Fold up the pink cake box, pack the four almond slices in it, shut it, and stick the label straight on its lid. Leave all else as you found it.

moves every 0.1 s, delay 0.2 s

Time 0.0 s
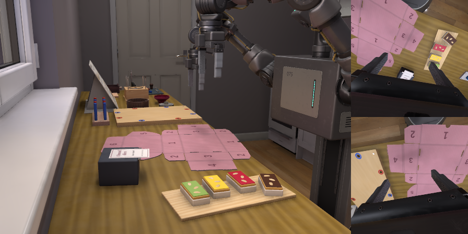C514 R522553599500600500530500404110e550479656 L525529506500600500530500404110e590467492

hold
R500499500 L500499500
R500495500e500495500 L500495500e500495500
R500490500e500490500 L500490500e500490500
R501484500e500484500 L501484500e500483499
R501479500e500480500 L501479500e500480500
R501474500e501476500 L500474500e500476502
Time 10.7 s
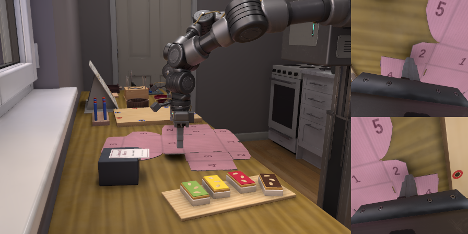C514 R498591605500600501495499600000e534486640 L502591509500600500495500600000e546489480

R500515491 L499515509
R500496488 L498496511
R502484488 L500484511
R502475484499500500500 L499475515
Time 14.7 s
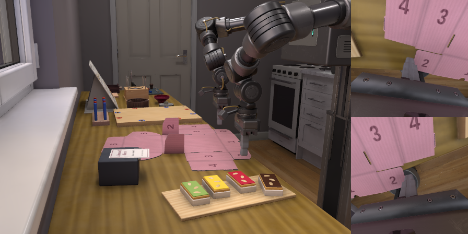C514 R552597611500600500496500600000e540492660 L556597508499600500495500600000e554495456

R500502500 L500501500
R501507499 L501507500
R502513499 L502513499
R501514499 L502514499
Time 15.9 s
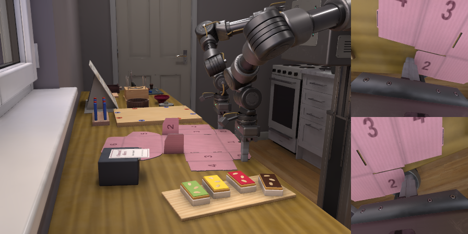C514 R552603608500600500496500600000e540497657 L557602509500600500495500600000e555499458

R500486495 L500487505e496488502
R501481492 L499481507
R501477490 L499477510
R501475486 L499474515
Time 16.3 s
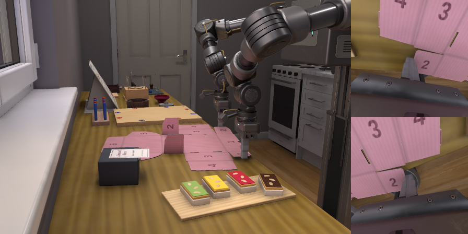C514 R552599608500600501496499600000e539495657 L557599510500600499495501600000e554498459

R501477486 L499477515
R500489500e499488502 L500489500
R498505518 L501505482
R498524523 L502524477
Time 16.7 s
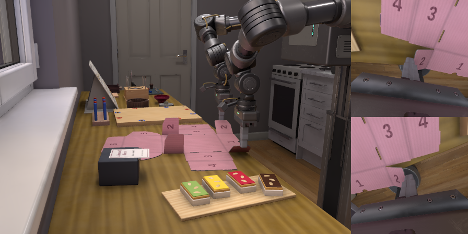C514 R552590605500600500496500600000e538489654 L557590514500600499495501600000e551491462

R500535513 L501535487
R501530500 L500530501
R500516492 L499515509
R500497488 L499496512
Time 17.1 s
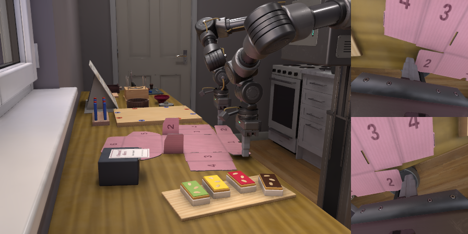C514 R552599610501600500496500600000e540492659 L557599508500600500495500600000e555495456

R502485488 L500485512
R502475484 L499476515501500500500
R502473480498499500500 L499473520502500500500e490479513
R501480483498499500500 L498481517e492484512
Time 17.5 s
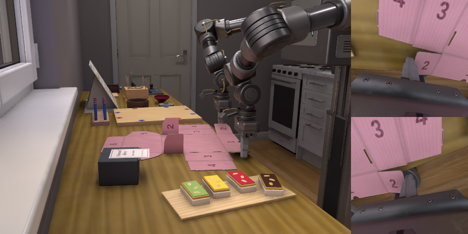C514 R552598607500600500496500600000e539495656 L557598511500600499495501600000e554497459

L499491510e496493506
hold
hold
hold
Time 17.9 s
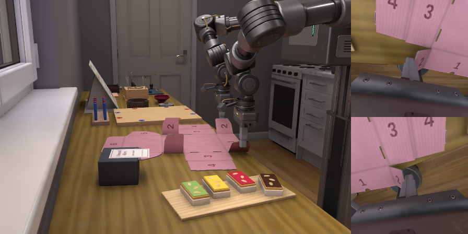C514 R552592602500600499495501600000e537490653 L556592516500600501495499600000e551492463

R501493483495500500500 L498493518506500501500
R502486467490500499500 L497486533511500501500
R503487457486500499500e500501498 L496487544514500501500
R503495458485500499500e501506501 L497496542515500501500
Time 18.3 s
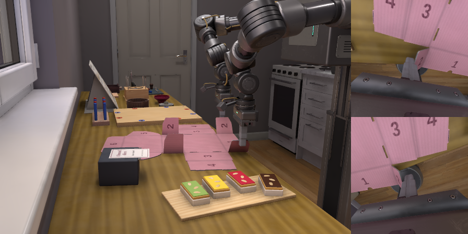C514 R552590599500600495495505600000e537489653 L556590519500600505495495600000e551492463

R504506460485500499500e503517504 L498507540515500501500
R503514464485500499500 L498514535515500501500
R502521470487500499500 L498521529513500501500
R501524477490500499500 L497524523510500501500
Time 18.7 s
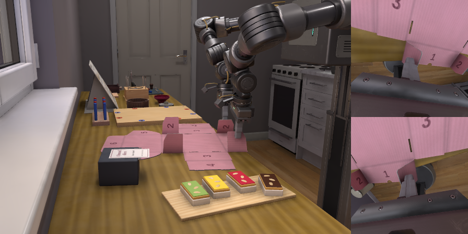C514 R553590584501597477495523597000e537491652 L556590534499597523495477597000e552495463

R501523485494500500500 L499524516506500501500
R501519491 L500519510
R501512496 L500512504
R501503499 L500503501
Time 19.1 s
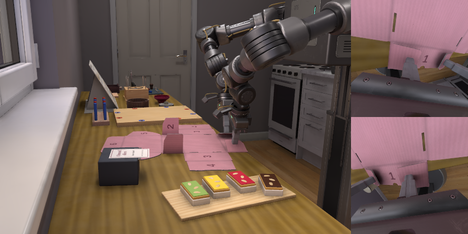C514 R553597576502594467495533594000e540503654 L555597542499594533496467594000e555506462

R500491505501500500500 L501491495499499500500e497489497
R500479511503500499500 L501479488497499500500
R498470523508500500500 L501470476492500499500
R496470533513500501500e490460498 L503470467487500499500
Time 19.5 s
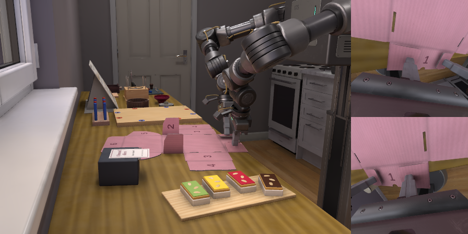C514 R554598576501594467495533594000e541504653 L555598542498594533495467594000e555507463

R485480544514500501500e495465508 L505479461486500499500
R471492545512500501500e500474514 L508491461488500499500
R454503524510500500500e497485498 L517502466490500499500
R447507491509500500540e490493467 L526506478491500499500
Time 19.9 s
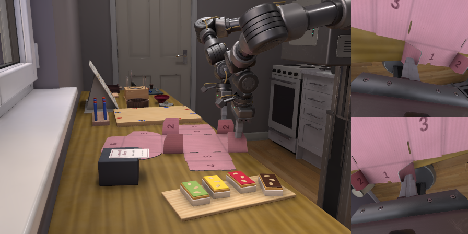C514 R551588589501598480495520598000e538492654 L556588530498598520495480598000e552495462

R458512457508500501540e485501432 L535509491492500499500
R476515438509500501540e488508415 L536510503492500499500
R492518428509500501540 L530512518492500499500
R497517432508500501540 L519511528492500499500
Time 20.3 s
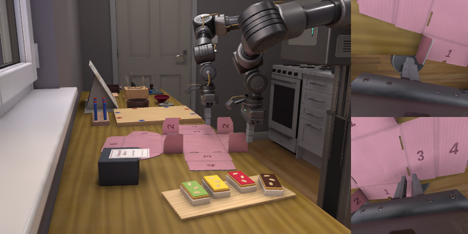C514 R534592585501600491495509599023e536489647 L565590523499600509495491599000e552494462

R499511455505500501540 L509507524494500499500
R500505480502500501540
R500501497500500501526 L501501502
hold
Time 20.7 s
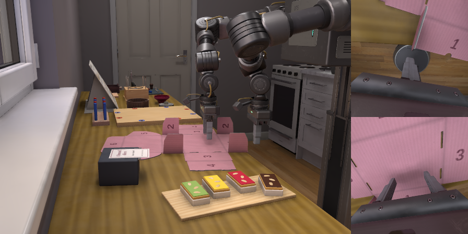C514 R532597563501600500495500600081e535494615 L572594531500600500495500600000e548499481

hold
hold
R499506499500501500500 L496500498
R498512499500502500500 L493500496
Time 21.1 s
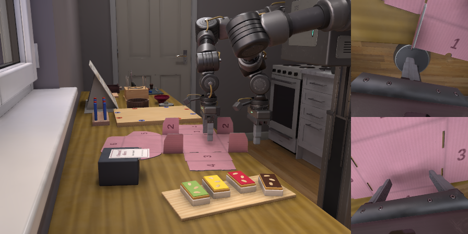C514 R532597563500600500495500600100e535494614 L573594531500600500495500600000e547499482

R499514499 L493500496
R499511499 L496500498
R500508500 L495500499
R500507501 L491499500
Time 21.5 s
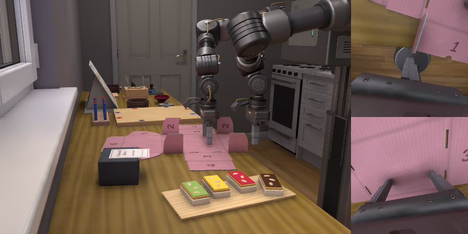C514 R532601563500600500497500600100e535497613 L570594530500600500495500600000e548499480

R500509501 L490497500
R500511501 L491494500
L491490499
L489486499
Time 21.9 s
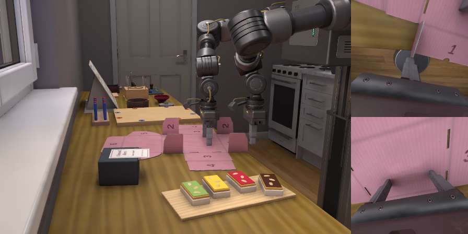C514 R531601563500600500497500600100e536498613 L568593530500600500495500600000e548498479

L485483500
L481481500
L474481499
R501512501 L470483499
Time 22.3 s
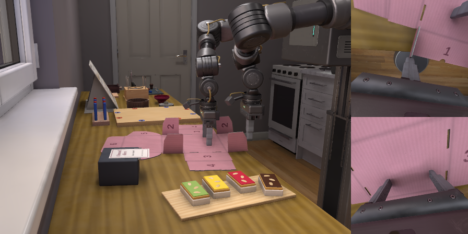C514 R531601563500600500497500600100e536498613 L565588530500600500495500600000e547493478

L465488498e499481497
L462492498500500501500
L461498498
L464505498
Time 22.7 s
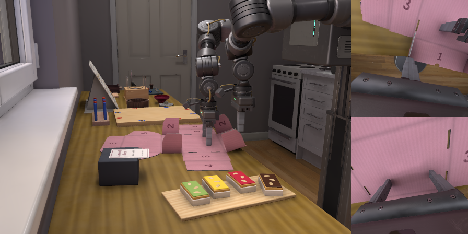C514 R531601563499600500498500600099e536498613 L555581530501600500495500600000e546486476

L468511498
L472515498
L478518498
L481518498
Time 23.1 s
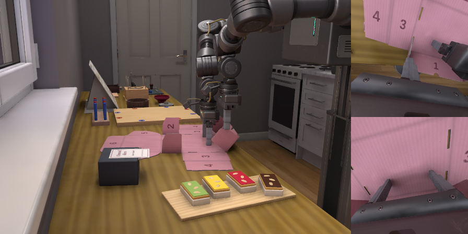C514 R531601563499600500498500600099e536498613 L543580530499600500495500600000e546483476

L475509497
L466499494500498499540
L464491485500484499540
L468485477500469500540
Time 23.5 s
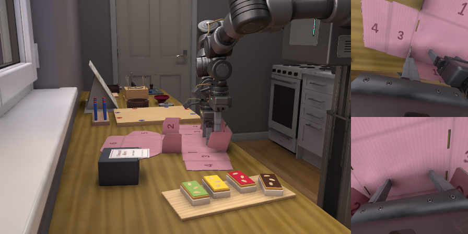C514 R531601563499600500498500600099e536498612 L535582529500600500495500600000e546484478

L473486472500458500540
L472487474500456501540
L466490482500455500540e501498497
L462493491500455500527e497499510
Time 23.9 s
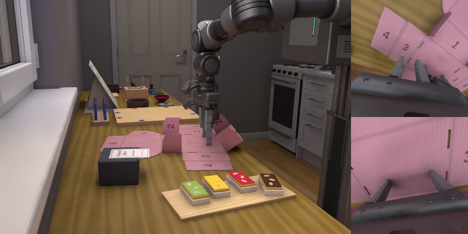C514 R531601563499600500498500600099e536498613 L523577522500600500457500590036e547482474

L460497501500456500500e495496523
L459499506500455500500e492500532
L459502509500456500500e493506538
L460505511500456500500e495513543
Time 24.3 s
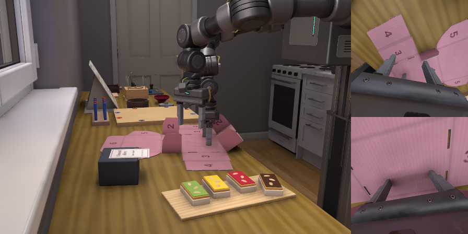C514 R531601563499600500498500600099e536498613 L510574519500600500415500552070e546481476

L466513514500456500500
L473521516500458500500
L483529517499467501500
L493532516499479501500
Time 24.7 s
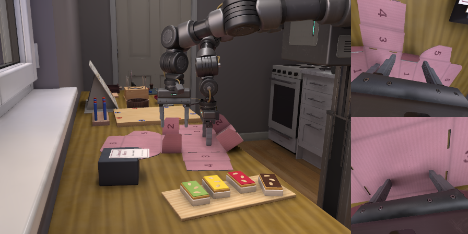C514 R531601563499600500498500600099e536498613 L497576524501600500400501497070e544485492

L498525510499490501500
L499513504500496500500
hold
hold
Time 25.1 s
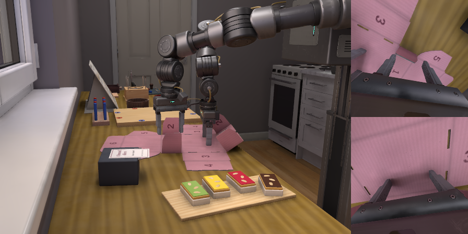C514 R531601563499600500498500600099e536498612 L494583529500600500404500471070e546493507

L498513499
hold
hold
hold
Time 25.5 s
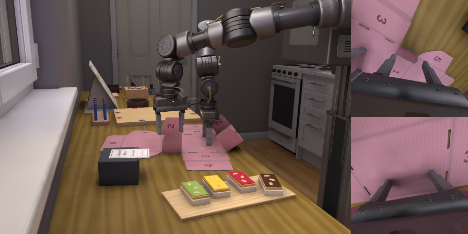C514 R531601563499600500498500600099e536498612 L494583530501600500405501470070e546494509

L497526500500502502500
L497537502500504501500
L500538503
L501515503
L505502500
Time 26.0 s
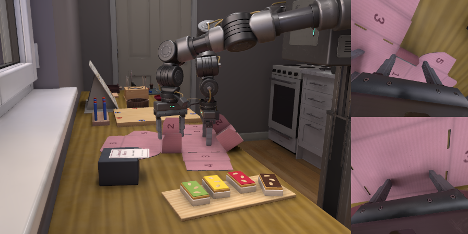C514 R531601563499600500498500600099e536498613 L495590530501600500404501472070e548499513

L506495499
L507490499e493486470
L509486501500500499500
L513483502500500498500
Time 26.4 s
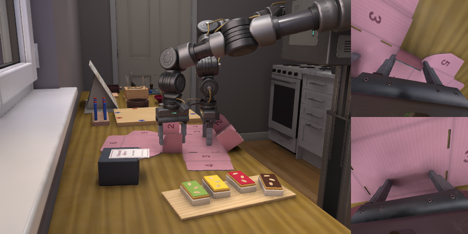C514 R531601562500600500497500600099e536498613 L496593530500600500404500473071e548500509

L517481502500500497500
L523481501e496480473
L527483501500500497500e498478473
L532488501500500496500e500480474
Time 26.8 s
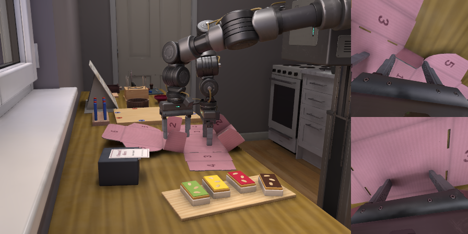C514 R532601562500600500497500600099e536498613 L501587531501600500404501473071e546495499

L533493501501500496500e499485478
L531497502501500496500e500487483
L529502501e500493486
L525506502500500497500
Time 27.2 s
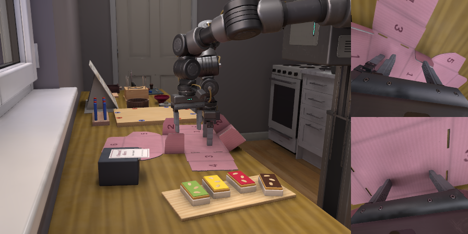C514 R532601562500600500496500600099e536498612 L512581531504600500404503473070e545487489

L522510501500500497500
L516510501
R499510502500501500460 L511509500500500498500
R498504502500501500460 L505507500500500497500
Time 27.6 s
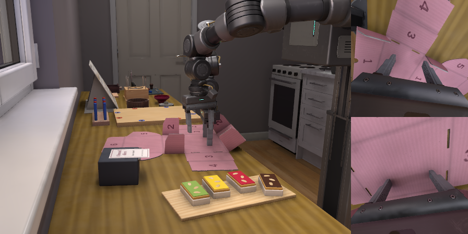C514 R532601562500600500496500600099e536498612 L522582531507600500404507473070e545486485

R497495503500501500460 L501505501500500496500
R500476506500501502500 L499503501500500496500
R505455510500501504460
R512445514500501505460e492458519 L501500500
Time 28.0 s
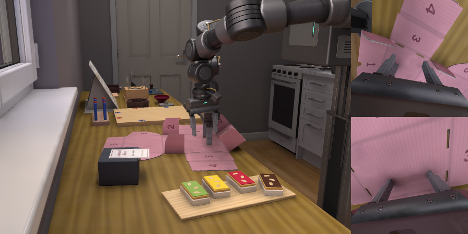C514 R531601563500600500497500600082e536498613 L525585531510599500404510473070e545489484

R517447521500501505460e494460521
R522459530500501505460e496468526
R526473540500501505465e497477532
R526487550500501505500
